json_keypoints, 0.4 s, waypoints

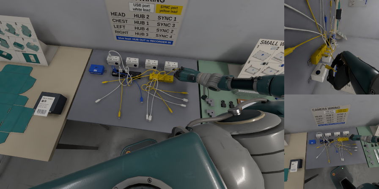R 459 -381 96, 81 -12 -57, 21 97 9, 0, tips 19 36 106, 18 56 108, 6 45 63, -11 43 56, -22 42 51. Base. Head -18 65. Camera 109 -25 741, 39 -13 -91, -31 -95 0
{"arm": {"points": [361.4, -366.8, 164.1, 456.6, -391.2, 94.6, 460.8, -371.7, 96.4], "thumb": [18.7, 36.0, 106.0], "index": [18.4, 56.3, 108.1], "middle": [6.3, 44.8, 62.8], "ring": [-10.5, 43.2, 55.7], "little": [-21.9, 41.7, 51.0]}, "base": [0.0, 0.0, 0.000], "head": [-0.316, 1.142]}

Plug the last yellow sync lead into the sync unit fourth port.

{"arm": {"points": [374.2, -338.4, 136.5, 473.6, -376.3, 80.0, 479.8, -357.4, 81.9], "thumb": [19.7, 42.9, 102.0], "index": [20.5, 49.2, 104.1], "middle": [6.3, 45.8, 61.8], "ring": [-10.7, 43.5, 55.2], "little": [-21.9, 41.7, 50.0]}}
